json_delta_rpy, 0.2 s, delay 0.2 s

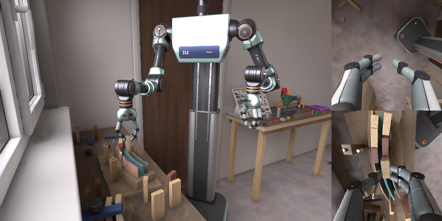R 537 -221 961, 0 0 -100, -68 73 0, 11, tips 0 -15 145, 12 13 146, -12 13 146. L 305 299 1017, 0 -1 -100, -75 -66 1, 23, tips 0 21 145, 12 -19 146, -12 -19 146. Base. Camera 1304 287 1320, -90 -37 -25, -38 93 -1

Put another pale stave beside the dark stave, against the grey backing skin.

{"right": {"position": {"x": -0.5, "y": -0.9, "z": -11.6}, "grip": 0.00}}
